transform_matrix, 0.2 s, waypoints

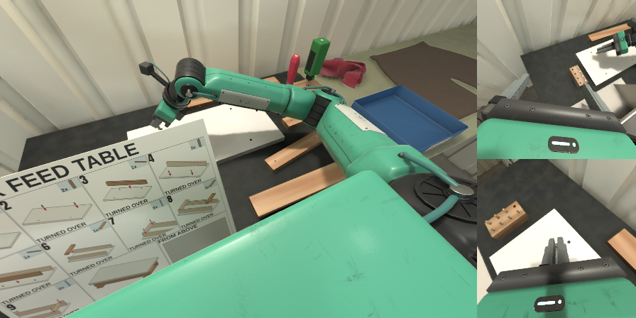R 615 19 79, 35 58 -74, 86 -52 0, 6. L 511 402 295, 57 -41 -71, -58 -81 0, 110. Base. Head -25 55. Camera 120 -29 487, 52 -25 -82, -43 -91 0
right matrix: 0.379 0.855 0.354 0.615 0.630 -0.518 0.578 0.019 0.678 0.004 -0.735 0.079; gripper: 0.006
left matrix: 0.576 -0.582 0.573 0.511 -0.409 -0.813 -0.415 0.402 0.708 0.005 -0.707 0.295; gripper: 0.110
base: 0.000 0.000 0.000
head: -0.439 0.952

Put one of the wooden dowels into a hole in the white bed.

right matrix: 0.379 0.855 0.353 0.619 0.631 -0.518 0.577 -0.014 0.677 0.004 -0.736 0.077; gripper: 0.000
left matrix: 0.577 -0.582 0.573 0.511 -0.409 -0.813 -0.414 0.402 0.707 0.004 -0.707 0.295
